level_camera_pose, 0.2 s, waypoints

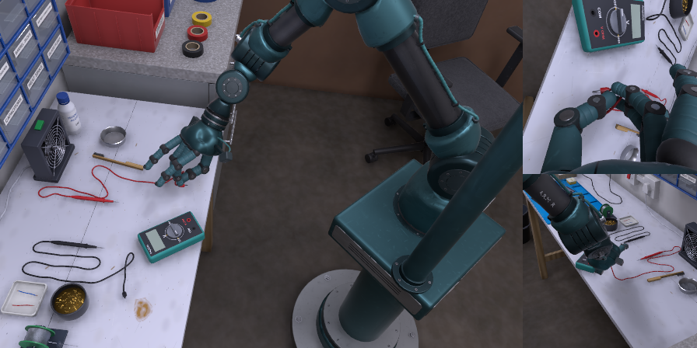R -109 823 643, -43 78 -46, -74 -59 -32, 0, tips 0 -2 139, 35 78 145, 12 9 147, -12 9 146, -35 78 145. Camera 1654, 7 77 63, 100 -9 0
R473706411457578454426441468000t500500500i500500500m500500500r500500500l500500500

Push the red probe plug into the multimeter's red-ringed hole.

R471708413467586460418453466000t500500499m500500499
